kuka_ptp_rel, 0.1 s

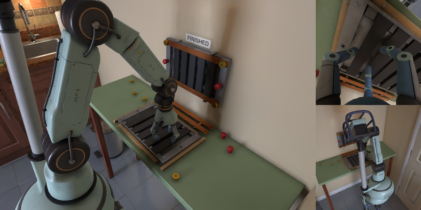R joints 4 9 128 -5 34 -90, 350 -39 48, 2 -6 -100, 0 100 -6, 60, tips 0 -35 147, 34 20 147, -34 20 147. Torso joints 252. Base. Camera -67 -503 677, 50 63 -59, 78 -63 -2

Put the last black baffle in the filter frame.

PTP_REL {A1 0.04, A2 -0.18, A3 -0.01, A4 0.03, A5 0.18, A6 -0.07}
GRIP(56.1)
SET_index({index_x -1.8, index_y -1.3, index_z -0.3})
SET_middle({middle_x 1.4, middle_y -0.9, middle_z 0.1})
